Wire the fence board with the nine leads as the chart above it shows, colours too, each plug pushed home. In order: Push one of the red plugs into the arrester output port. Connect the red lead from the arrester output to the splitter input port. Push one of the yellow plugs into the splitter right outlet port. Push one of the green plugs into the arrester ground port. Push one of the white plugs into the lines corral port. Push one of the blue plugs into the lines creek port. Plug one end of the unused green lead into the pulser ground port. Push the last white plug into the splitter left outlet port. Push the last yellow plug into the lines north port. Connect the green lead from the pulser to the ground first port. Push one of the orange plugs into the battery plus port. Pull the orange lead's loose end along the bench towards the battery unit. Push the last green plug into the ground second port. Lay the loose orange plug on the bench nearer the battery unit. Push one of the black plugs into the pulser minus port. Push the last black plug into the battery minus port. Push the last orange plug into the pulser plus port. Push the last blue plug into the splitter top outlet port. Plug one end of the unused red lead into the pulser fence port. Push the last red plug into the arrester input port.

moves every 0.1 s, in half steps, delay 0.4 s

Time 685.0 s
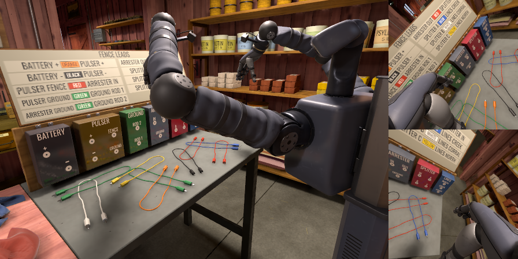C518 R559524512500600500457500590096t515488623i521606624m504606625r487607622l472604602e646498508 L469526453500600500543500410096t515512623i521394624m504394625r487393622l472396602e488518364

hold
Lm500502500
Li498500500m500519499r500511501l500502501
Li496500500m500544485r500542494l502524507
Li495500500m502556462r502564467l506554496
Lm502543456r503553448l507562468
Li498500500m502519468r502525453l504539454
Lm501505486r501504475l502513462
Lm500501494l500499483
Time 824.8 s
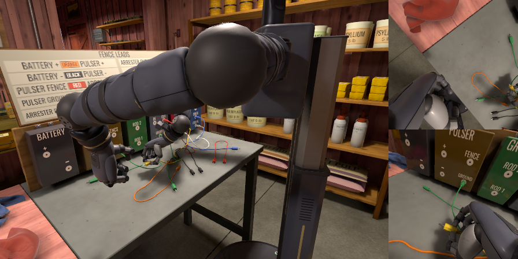C518 R450603458476591465419501559001t517534606i519556608m506544563r490542556l478541551e496521525 L453569384548548573538413532017t517475607i517431608m507456575r490459566l479461559e508503318

R562456583494538489500
R574460575492544488500e539474557
R581466572491548486500
R585474571491550484500
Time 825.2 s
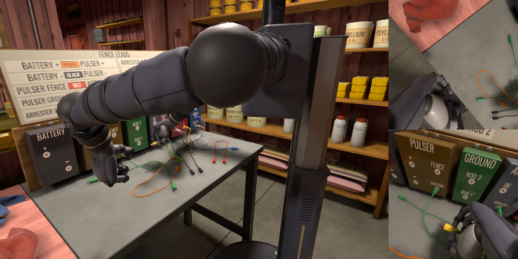C518 R457590477474591467430506571001t517534606i519556608m506544563r490542556l478541551e502510542 L453569384548548573538413532017t517475607i517431608m507456575r490459566l479461559e508503318

R587480572490550481500
R587484573488548481500
R584488575488546481500
R584492577488546479500
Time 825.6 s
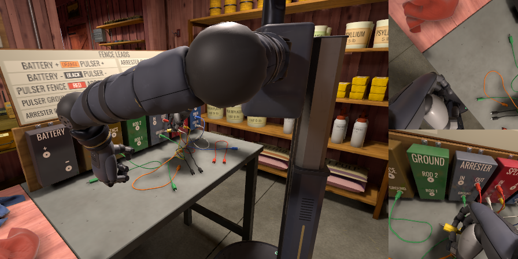C518 R473582494472591470457516589001t517534606i519556608m506544563r490542556l478541551e511504556 L453569384548548573538413532017t517475607i517431608m507456575r490459566l479461559e508502318

R583494579486544481500e606488561
R581494582483542484500
R576494586484540488500
R573494589485540493500
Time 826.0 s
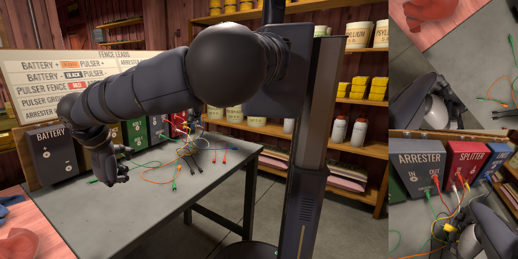C518 R492578510474592471494528596001t517534606i519556608m506544563r490542556l478541551e526504569 L453569384548548573538413532017t517475607i517431608m507456575r490459566l479461559e508502318

R568496592488540499500
R562498595491540504500
R548498600494538509500
R533498607498536512500
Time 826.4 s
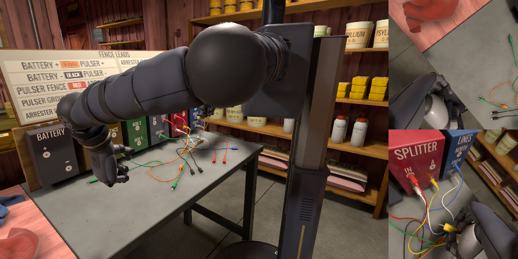C518 R509577528473591468526539588001t517534606i519556608m506544563r490542556l478541551e554502582 L453569384548548573538413532017t517475607i517431608m507456575r490459566l479461559e508502318

R507500610501532515500
R484504607505526515500e549508482
R466508593511522517500
R455510576514520519500
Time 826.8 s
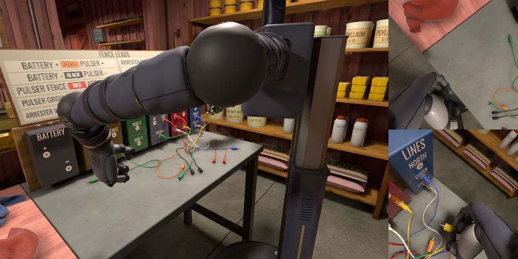C518 R520576549460587471548547574001t517534606i519556608m506544563r490542556l478541551e591503582 L454569384548548573538413532017t517475607i517431608m507456575r490459566l479461559e508502318

R458510554513516517500
R466510534510510510500
R483506515507504506500
hold
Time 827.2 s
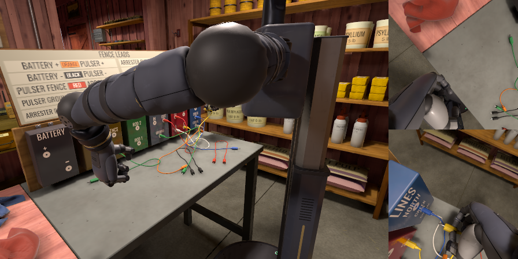C518 R516577571445582484556550567001t517534606i519556608m506544563r490542556l478541551e603505578 L453569384548548573538413532017t517475607i517431608m507456575r490459566l479461559e508502318

R500498500
hold
hold
R495500505500498500500
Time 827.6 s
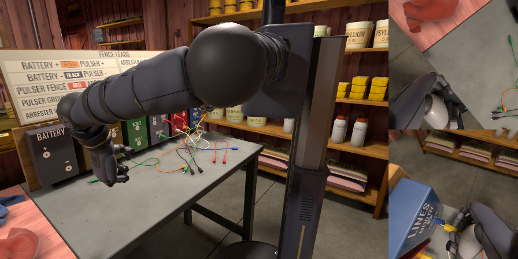C518 R509578578439579493556550566001t517534606i519556608m506544563r490542556l478541551e598504580 L453569384548548573538413532017t517475607i517431608m507456575r490459566l479461559e508502318

R491498512500496500500
R489498514500494500500
R487498514500494500500
R487498514500494500500
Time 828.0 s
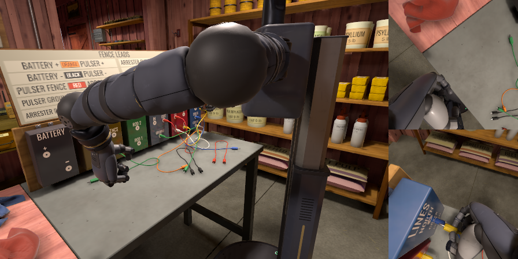C518 R509578578439579493556550566001t517534606i519556608m506544563r490542556l478541551e598504580 L453569384548548573538413532017t517475607i517431608m507456575r490459566l479461559e508502318

R487498514
R489500512500498500500
R490500508
hold
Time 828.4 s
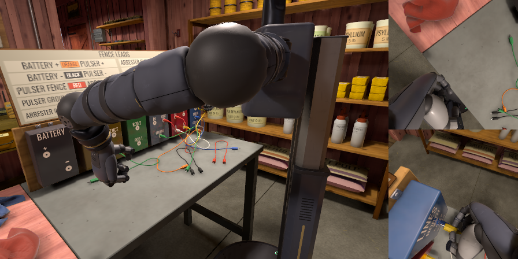C518 R507578581439579490553550569001t517534606i519556608m506544563r490542556l478541551e597504580 L453569384548548573538413532017t517475607i517431608m507456575r490459566l479461559e508502318

R492498507
hold
hold
R498498500
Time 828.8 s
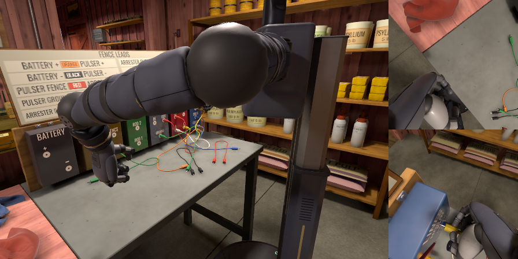C518 R505578582439579489552550569001t516535606i519556608m506544563r490542556l478541551e596504580 L454569384548548573539413532017t517475607i517431608m507456575r490459566l479461559e508502318

R506498493
R510500490
R515500489
hold
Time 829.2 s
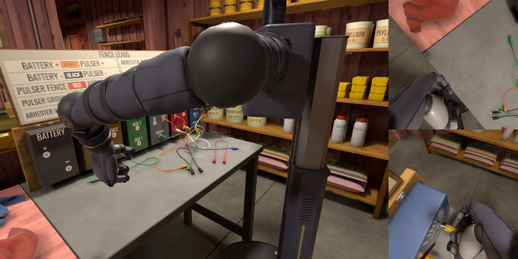C518 R505578583439579490552550569001t516535606i519556608m506544563r490542556l478541551e596504580 L454569384548548573539413532017t517475607i517431608m507456575r490459566l479461559e508502318

R505500497
hold
hold
hold
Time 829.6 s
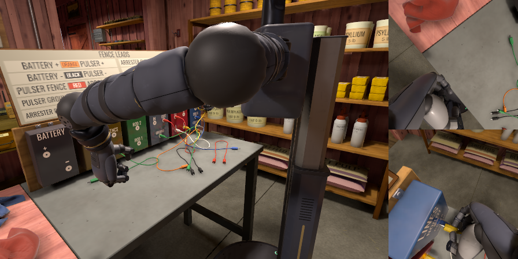C518 R507578581439579490552550569001t517534606i519556608m506544563r490542556l478541551e598504580 L453569384548548573538413532017t517475607i517431608m507456575r490459566l479461559e508502318

hold
hold
hold
hold
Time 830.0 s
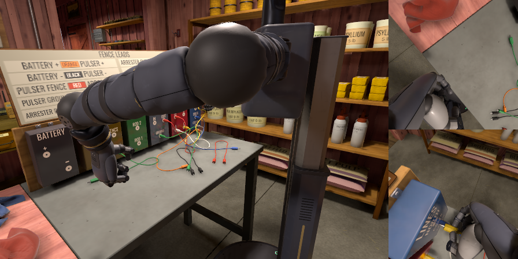C518 R507578581439579490552550569001t517534606i519556608m506544563r490542556l478541551e598504580 L453569384548548573538413532017t517475607i517431608m507456575r490459566l479461559e508502318

hold
hold
R495500503495500495500
R491502504490500488500
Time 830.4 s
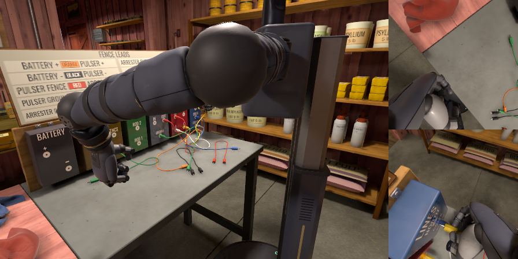C518 R508578580439579490552550569001t517534606i519556608m506544563r490542556l478541551e598504580 L453569384548548573538413532017t517475607i517431608m507456575r490459566l479461559e508502318

R488502508490502490500
R488502510493502492500
R490500508
R492498507
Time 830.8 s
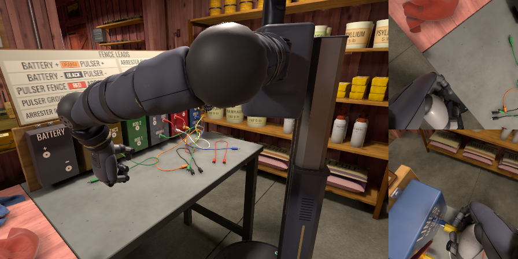C518 R507578581441580488553550568001t517534606i519556608m506544563r490542556l478541551e597504580 L454569384548548573538413532017t517475607i517431608m507456575r490459566l479461559e508502318

hold
R495498503
hold
Rt505520487m500501499r500501500
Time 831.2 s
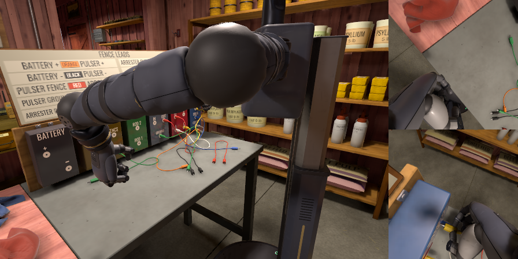C518 R505579582445582485557550566001t517534606i519556608m506544563r490542556l478541551e593503581 L453569384548548573538413532017t517475607i517431608m507456575r490459566l479461559e508502318

hold
R493500503502502502500
R491500506504508503500
R486498507504516503500
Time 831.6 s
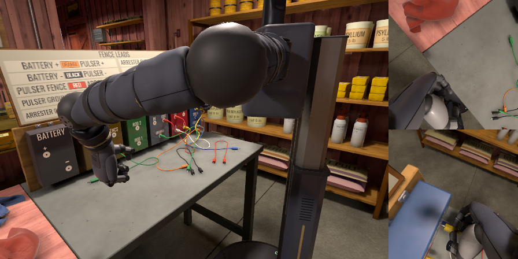C518 R505578582445582485557550565001t517535606i519556608m506544563r490542556l478541551e592503581 L454569384548548573538413532017t517475607i517431608m507456575r490459566l479461559e508502318

R484498509502524502500
R481498512504530503500
R478496516504530501500
R476496517502522498500
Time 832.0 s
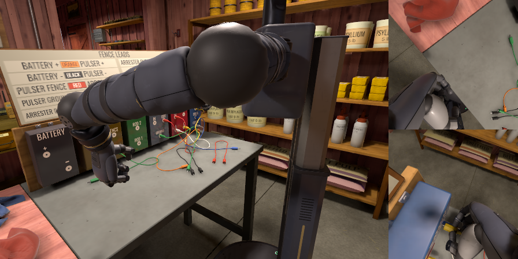C518 R504578583444582488559550564002t518534606i519556608m506545562r490543556l478541551e591503582 L454569384548548573539413532017t517475607i517431608m507456575r490459566l479461559e508502318

R474498519500514498500t505520487l500501500
R474498519
hold
hold
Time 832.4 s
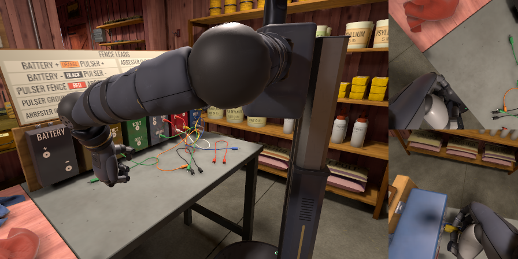C518 R503578583443582501571549551001t515535606i519557608m506545562r490543556l478541551e586503583 L454568383548548573539413532017t517475607i517431608m507456575r490459566l479461559e508502318

hold
hold
R491496502t507517490i504482488
R497496495t503507497i502491496
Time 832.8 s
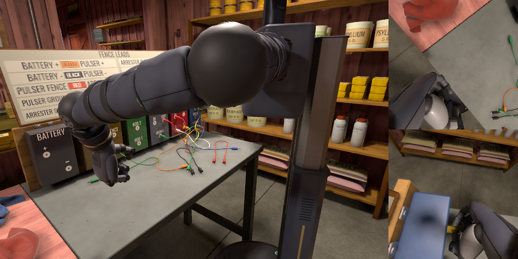C518 R501578585444583503573548548000t512536605i519557608m506545562r490543556l478542551e583503583 L454568384548548573539413532017t517475607i517431608m507456575r490459566l479461559e508502318

R499498496t499500500i500499500
R501494494500498500500t499498500i500501500
R515480489499488496500t499496500i499502499
R533468478498478491500t500496500i500502499
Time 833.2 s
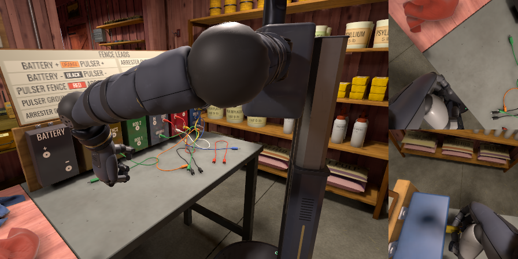C518 R502578585444583503573548548001t513536606i519557608m506545562r490543556l478542551e583503583 L454568384548548573539413532017t517475607i517431608m507456575r490459566l479461559e508502318

R547460453499466485500t502494500i499506498m500499504r500499502l501498502
R551462423498458481500t503496500m500498507r500498506l500499503
R542476397498460479500t504498500i499504499m500499508r500499505l501498505
R527492381498464481500m500499507r500499503l500499503
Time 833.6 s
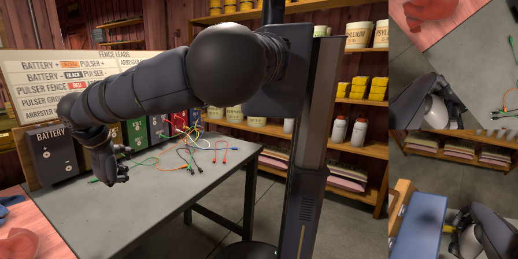C518 R504576583445584500571547552006t512533606i518562610m506545562r490543556l478542551e585503583 L453569384548548573538413532017t517475607i517431608m507456575r490459566l479461559e508502318

R511504371499466484500t502500501i500499500m500500505r500500502
R499512369501466484500r500500502l500500502e383486514 Le500502500
R482514372505466487500m500500502r500500502l500500503e340480501
R465512376510466490500t501500500r500500502l501500502e311484485
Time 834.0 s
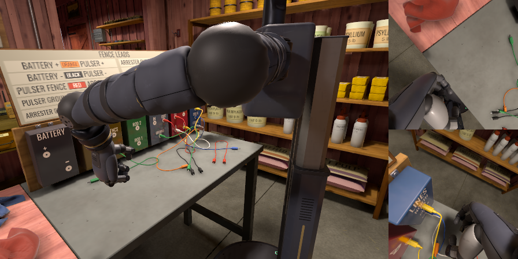C518 R513570568457589486561540568012t515528606i517567608m506544569r490541561l478541554e592503581 L454568384548548573539413532017t517475607i517431608m507456575r490459566l479461559e508502318

R448516381511466494500r500500502l501500502e303500456
R432516387512466501500e314504430 Le500496498
R422516394515466507500r500499501e332510415
R418514397514466511500r500499501l500499501e355512402
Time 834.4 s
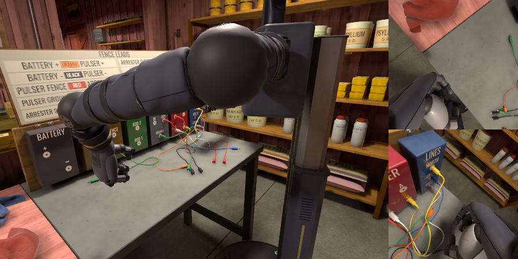C518 R513572537473594479543531585011t517528607i517566608m506543574r490541563l478540558e568500584 L454569384548549573538413532017t517475607i517431608m507456575r490459566l479461559e508503318

R412516402514466513500e380512399
R407514407513466517500 Le500498498
R399514417512466519500
R393514428513468517500
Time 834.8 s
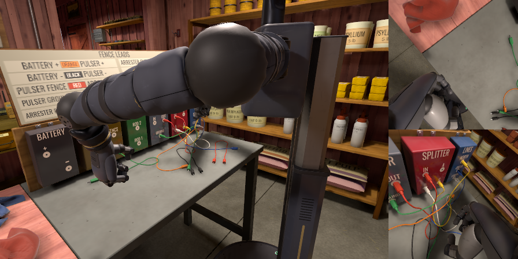C518 R498576513477596484520521596011t518528606i517566608m506543574r490541565l479540559e527501570 L453569384548548573538413532017t517475607i517431608m507456575r490459566l479461559e508503318

R385516443511468517500
R378514456509468516500
R384510469507472514500
R396508478506476511500
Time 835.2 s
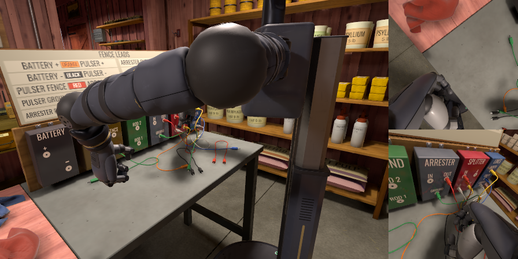C518 R476579494469594487493511599011t518528606i517566608m506543574r490540566l478539560e505503548 L453569384548548573538413532017t517475607i517431608m507456575r490459566l479461559e508503318

R419506485504480509500
R442504492503486507500
R470502498
hold
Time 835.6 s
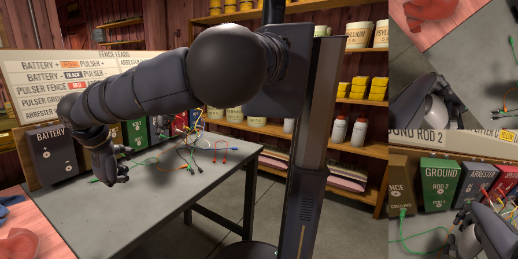C518 R454581485463592487474504596011t518528606i517566608m506543574r490540566l478539560e498503535 L453569384548548573538413532017t517475607i517431608m507456575r490459566l479461559e508503318

R500500502
hold
hold
hold
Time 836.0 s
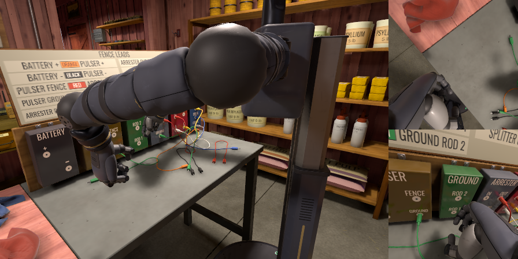C518 R441583482461591485464500593011t518528606i517566608m506543574r490540566l478539560e496504531 L453569384548548573538413532017t517475607i517431608m507456575r490459566l479461559e508503318

B500500505
B500500518
L502500498 B500500536
R501498496 B500500551
R501498494 B500500560
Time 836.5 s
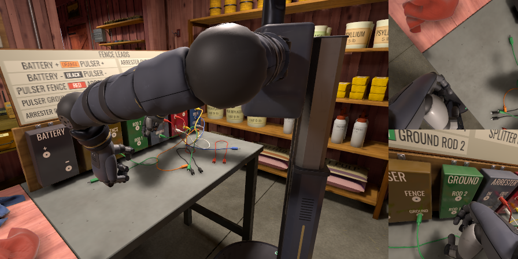C518 R440583482461591485464500593011t518528606i517566608m506543574r490540566l478539560e496504531 L453569384548548573538413532017t517475607i517431608m507456575r490459566l479461559e508503318

R501498494500498500500 L501500496 B500500560
R500500500 B500500552
R499500504500500500500 B500500538
B500500520
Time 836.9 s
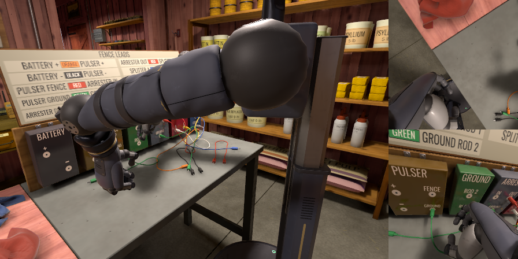C518 R438583473462591481457500590011t518528606i517566608m506543574r490540566l478539560e488504523 L458569376543549576536413535017t517475607i517431608m507456575r490459566l479461559e521503312

R499500504
R499502506 L497500505
hold
hold
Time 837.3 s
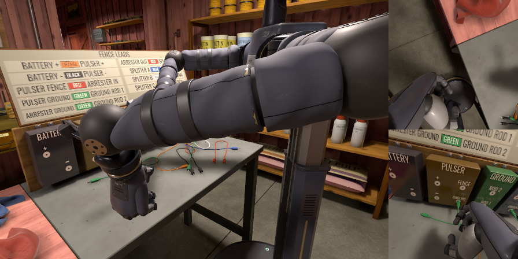C518 R435582447466591475441500581011t518528606i517566608m506543574r490540566l478539560e476504509 L472569355528548583529413540017t517475607i517431608m507456575r490459566l479461559e542503305

R502498498 L502500498
hold
hold
hold
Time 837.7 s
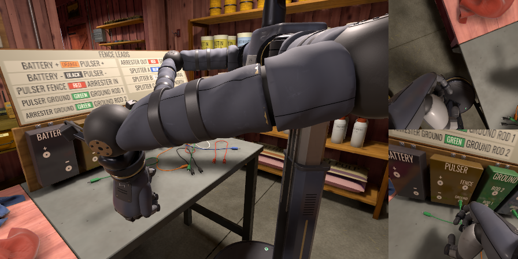C518 R435583446466591475441500580011t518528606i517566608m506543574r490540566l478539560e476504508 L473569355528548583529413541017t517475607i517431608m507456575r490459566l479461559e543503305

R477510501
R453520500
R430532502
R412538502
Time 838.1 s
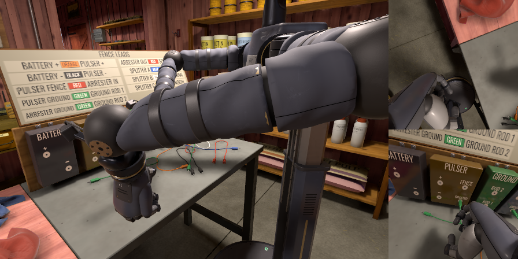C518 R435582446466591475441500580011t518528606i517566608m506543574r490540566l478539560e476504508 L473569354528548583529413541017t517475607i517431608m507456575r490459566l479461559e543503305

R400550501
R396558500
R412568502
R434570500
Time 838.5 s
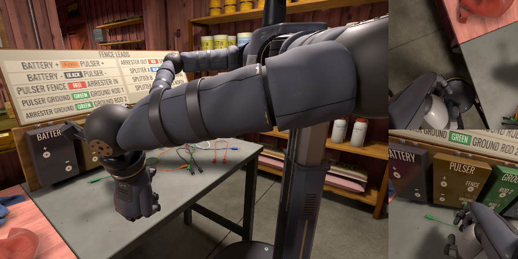C518 R426587446466591475441500580011t518528606i517566608m506543574r490540566l478539560e476507506 L473569355528548583529413541017t517475607i517431608m507456575r490459566l479461559e543503305

R463564500e521570459
R487552501e521560480
R500530502e512536490
R500510502
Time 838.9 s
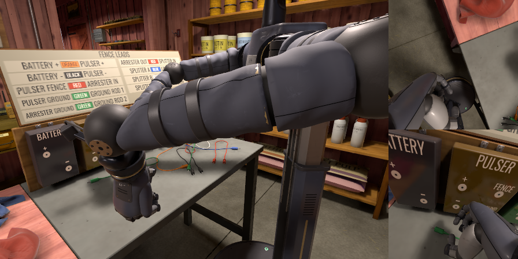C518 R405599447467591475441501580011t518528606i517566608m506543574r490540566l478539560e477518496 L473569355528548583529413541017t517475607i517431608m507456575r490459566l479461559e543503305

hold
hold
R495508497
R488518498
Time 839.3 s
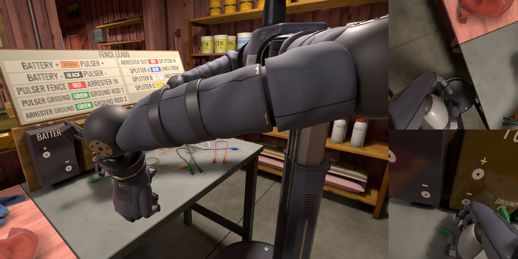C518 R400610447467591475441500580011t518528606i517566608m506543574r490540566l478539560e480530490 L473569354528548583529413541017t517475607i517431608m507456575r490459566l479461559e543503305

R489528496502502500500e522534466
R490530498e524540464
R496526499e520530472
R500518500e514518482
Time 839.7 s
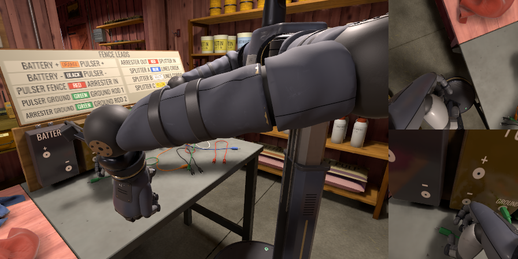C518 R399611447466591475441500580011t518528606i517566608m506543574r490540566l478539560e481530489 L473569354528548583529413541017t517475607i517431608m507456575r490459566l479461559e543503305

R502510502
R500504500
hold
hold
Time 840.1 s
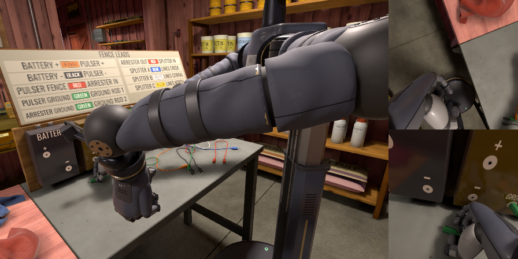C518 R397617446466591476441500581011t518528606i517566608m506543574r490540566l478539560e485537482 L473569354528548583529413541017t517475607i517431608m507456575r490459566l479461559e543503305

Rt500504500i501496500
Rt500505500i501495500
hold
Ri500495500
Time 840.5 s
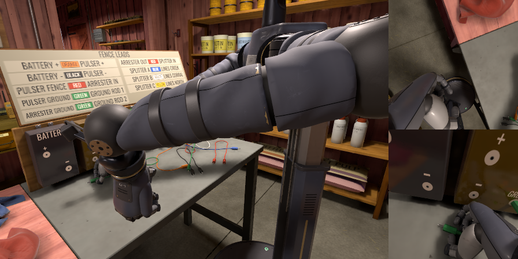C518 R397618446466591476441500581011t518529606i517566608m506543574r490540566l478539560e486539480 L473569355528548583529413541017t517475607i517431608m507456575r490459566l479461559e543503305

Ri500495500
Rt500499500i500497500
Rt500502498i501497497m500500499r500500499l500500499
Rt501507496i502493495m500500497r500500497l501500497
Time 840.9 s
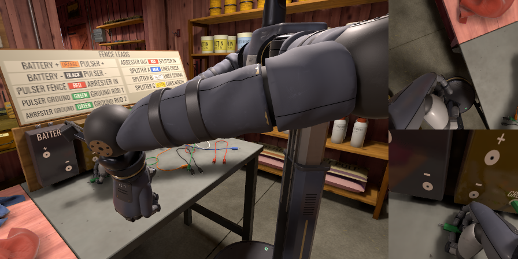C518 R397618446466591476441500581004t518533606i518561608m506543574r490540566l478539560e486539480 L473569354528548583529413541017t517475607i517431608m507456575r490459566l479461559e543503305

R500500500t501509495i502492495
Rt500504498i500496498m500500497r500500497l501501497
Rt500504499i500495499m500500497r500500497l501501497
Rm500500497
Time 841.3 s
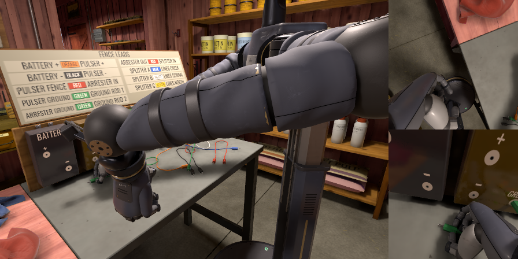C518 R397618446466591476441499581004t518532606i518559608m506543574r490540566l478539560e486539480 L473569355528548583529413541017t517475607i517431608m507456575r490459566l479461559e543503305

Rm500500497r500500497l500500498
Rm500500497r500501497l500500498
hold
R500498500t500505497i501494497m500500497r500501498l500501498
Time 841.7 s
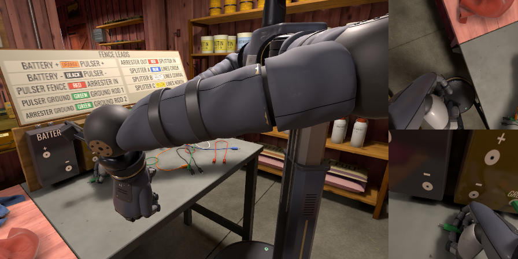C518 R397618446466591476441499581002t518534605i518558607m506543570r490540562l479540556e486539480 L473569354528548583529413541017t517475607i517431608m507456575r490459566l479461559e543503305

R502490498498504500500t501508496i502491495r500501498
R507476495496508499500m500501498
R514458491495514497500t501509496i502490495m500501498r499501499l500501499
R525442487493520494500r499501499
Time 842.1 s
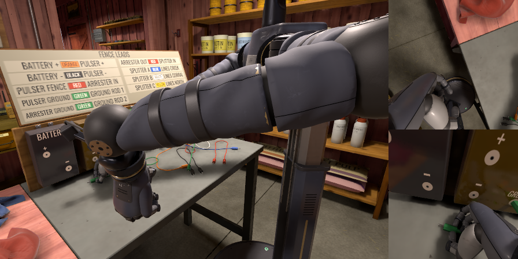C518 R397618446466591476441499581002t518534606i518558608m507543566r490541558l479540553e486539480 L473569354528548583529413541017t517475607i517431608m507456575r490459566l479461559e543503305

R545426483491524494500t501511495i502489495m500501499l500501499e479468543
R563416481491528494500t501513493i502488493r500501499e484472548
R576416481491526496500t502515492i502486492e485470544
R583422483493524496500t502517490i501484489
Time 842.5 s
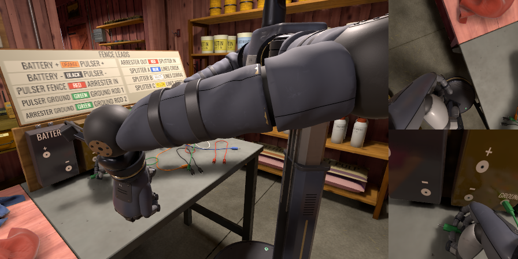C518 R399611445465590476448503585002t518534606i519558608m507544564r490542557l478541552e484536484 L473569355528548583529413541017t517475607i517431608m507456575r490459566l479461559e543503305

R592430489491524496500t503519489i502482488
R597436498489526496500t503521487i504481487
R596446518487534495500e494476540
R596458539486540497500e492462547
